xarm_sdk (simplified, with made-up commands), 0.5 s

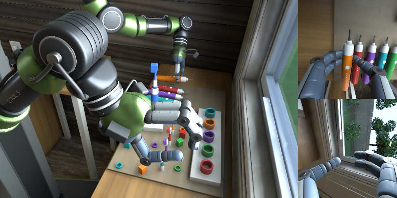R 502 -298 341, 89 -15 -43, 43 -3 90, 29, tips 0 -24 129, 12 23 131, -12 23 131. L 542 378 68, 6 -11 -99, -23 -97 10, 17, tips 0 18 144, 12 -16 146, -12 -17 146. Base. Camera 446 -545 623, -4 80 -60, 100 5 1
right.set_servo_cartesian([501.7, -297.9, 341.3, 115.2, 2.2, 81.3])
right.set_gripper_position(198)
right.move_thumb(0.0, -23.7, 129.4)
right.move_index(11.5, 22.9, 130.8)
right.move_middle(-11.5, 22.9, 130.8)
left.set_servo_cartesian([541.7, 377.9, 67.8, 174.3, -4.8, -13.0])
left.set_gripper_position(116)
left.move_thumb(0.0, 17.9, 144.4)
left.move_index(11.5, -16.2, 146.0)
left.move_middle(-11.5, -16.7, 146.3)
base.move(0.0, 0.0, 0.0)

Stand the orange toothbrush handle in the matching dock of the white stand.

right.set_servo_cartesian([501.2, -298.3, 341.4, 115.2, 2.2, 81.3])
right.set_gripper_position(200)
right.move_thumb(0.0, -23.6, 129.6)
right.move_index(11.5, 22.7, 131.1)
right.move_middle(-11.5, 22.7, 131.1)
left.set_servo_cartesian([567.0, 313.7, 134.1, 173.9, -28.9, -13.2])
left.set_gripper_position(19)
left.move_thumb(0.0, -1.0, 136.4)
left.move_index(11.5, -0.3, 140.0)
left.move_middle(-11.5, 0.2, 139.4)
base.move(0.1, 0.0, 0.0)
